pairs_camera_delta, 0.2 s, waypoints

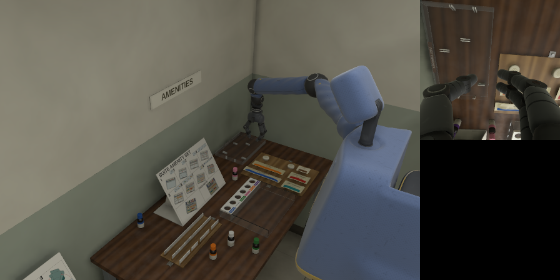R 283 -22 2430, 0 86 51, 84 28 -47, 41, tips 0 -39 177, 15 25 178, -15 25 178. Base. Camera 1365, 0 -86 -52

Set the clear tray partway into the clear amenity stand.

position x=-1 y=+11 z=+14 rotation rx=+0.4 ry=-0.7 rz=+0.2 grip=-14 thumb thumb_x=+0 thumb_y=+12 thumb_z=+0 index index_x=+0 index_y=-4 index_z=+0 middle middle_x=+0 middle_y=-4 middle_z=+0
